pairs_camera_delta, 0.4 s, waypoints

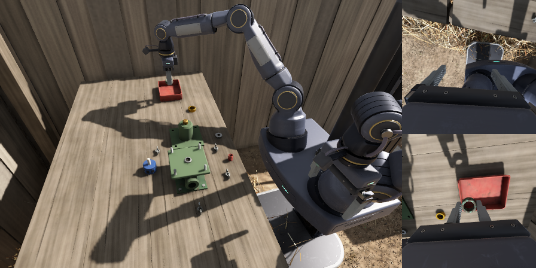R -151 -256 1104, 0 75 66, -20 -65 74, 35. L 306 137 553, 0 75 66, -29 -64 72, 110. Base. Camera 641, 0 -75 -66

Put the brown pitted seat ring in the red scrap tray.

R: position x=-11 y=-6 z=+55 rotation rx=+0.3 ry=-0.2 rz=+0.2 grip=-14 | L: rotation rx=+0.1 ry=+0.0 rz=+0.0 | base forward=+0 left=+0 turn_left=+0.0
